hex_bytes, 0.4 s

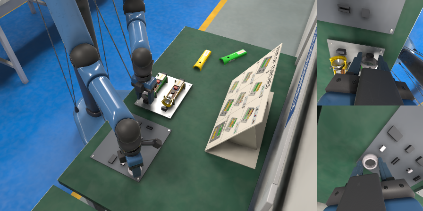R -106 914 501, 0 100 0, -34 0 94, 47. L -76 900 826, 0 100 0, -87 0 49, 47. Base. Camera 940, -2 75 66, 100 2 0

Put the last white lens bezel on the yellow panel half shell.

8008057D8800800800A257FB7FB7CF7F780A7F1594800800800
